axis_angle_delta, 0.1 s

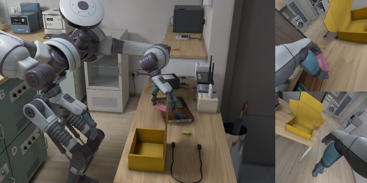R 430 -602 213, 0 0 -100, 100 0 0, 119, tips 21 -14 152, 30 130 154, 6 130 155. L 654 -92 104, 0 1 -100, -92 39 0, 89, tips 22 -3 154, 30 -112 155, 6 -113 154. Base. Camera 956 -1438 820, -29 86 -42, 95 31 0

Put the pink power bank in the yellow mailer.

right position: 0.0 0.0 0.0; rotation: 0.89 -0.46 0.06 0.1
left position: -1.2 -4.6 0.7; rotation: -0.03 0.01 -1.00 14.5; gripper: 7.5; thumb: 0.1 -2.5 0.0; index: 0.0 1.5 0.0; middle: 0.0 0.9 -0.1
